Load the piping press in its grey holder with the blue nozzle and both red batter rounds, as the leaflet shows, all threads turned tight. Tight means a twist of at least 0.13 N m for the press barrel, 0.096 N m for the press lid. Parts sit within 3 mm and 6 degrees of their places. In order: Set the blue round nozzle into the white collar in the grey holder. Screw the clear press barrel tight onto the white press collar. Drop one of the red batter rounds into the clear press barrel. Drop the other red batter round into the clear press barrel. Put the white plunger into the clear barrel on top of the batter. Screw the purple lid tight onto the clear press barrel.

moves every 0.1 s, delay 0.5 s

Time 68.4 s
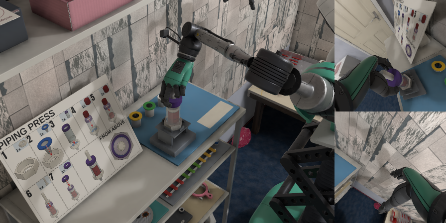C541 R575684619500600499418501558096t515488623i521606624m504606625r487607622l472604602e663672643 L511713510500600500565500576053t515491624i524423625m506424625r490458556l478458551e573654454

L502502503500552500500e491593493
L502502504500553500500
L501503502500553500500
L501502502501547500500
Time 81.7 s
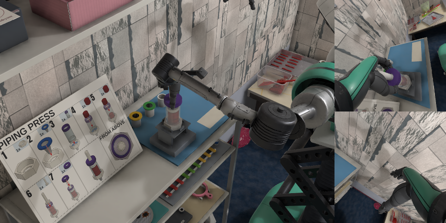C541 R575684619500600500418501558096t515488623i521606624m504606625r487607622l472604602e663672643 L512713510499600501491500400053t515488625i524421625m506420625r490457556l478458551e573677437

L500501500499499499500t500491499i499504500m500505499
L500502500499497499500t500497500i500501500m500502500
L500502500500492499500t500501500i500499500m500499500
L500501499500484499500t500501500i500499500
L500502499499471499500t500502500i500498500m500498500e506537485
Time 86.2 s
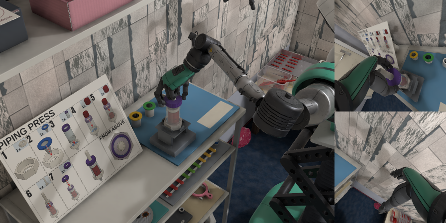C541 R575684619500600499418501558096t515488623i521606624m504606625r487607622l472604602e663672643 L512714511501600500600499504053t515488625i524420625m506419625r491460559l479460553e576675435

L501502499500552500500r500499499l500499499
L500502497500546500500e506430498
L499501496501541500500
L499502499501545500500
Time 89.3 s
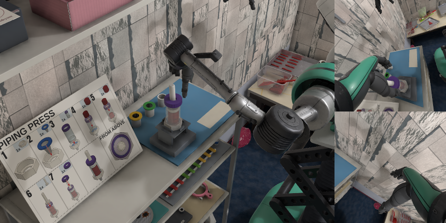C541 R575684619500600499418501558096t515488623i521606624m504606625r487607622l472604602e663672643 L526694507499600500497500400076t516499625i524408625m506408625r490459561l478460556e577686432

Lr500499501
Ll501501501
hold
hold
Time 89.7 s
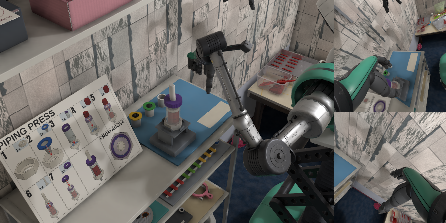C541 R575684619500600499418501558096t515488623i521606624m504606625r487607622l472604602e663672643 L538692505499600501514501401076t515499625i524408625m506407625r490461565l478460558e573705435

hold
hold
hold
hold
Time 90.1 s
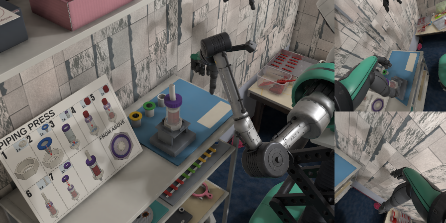C541 R575684619500600500418501558096t515488623i521606624m504606625r487607622l472604602e663672643 L539692505500600500515500401076t515499625i524408625m506407625r490460566l479461560e573705435

hold
hold
hold
hold
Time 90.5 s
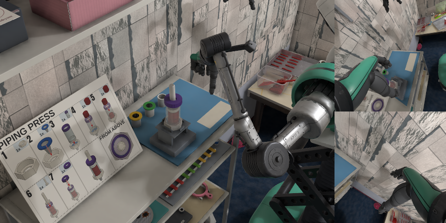C541 R575684619500600500418501558096t515488623i521606624m504606625r487607622l472604602e663672643 L539692505500600500515500401076t515499625i524408625m506407625r490460566l479461560e573705435

hold
hold
hold
hold
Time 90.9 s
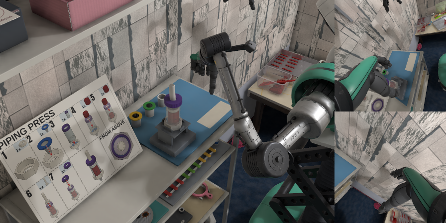C541 R575684619500600500418501558096t515488623i521606624m504606625r487607622l472604602e663672643 L539692505500600500515500401076t515499625i524408625m506407625r490460566l479461560e573705435

done
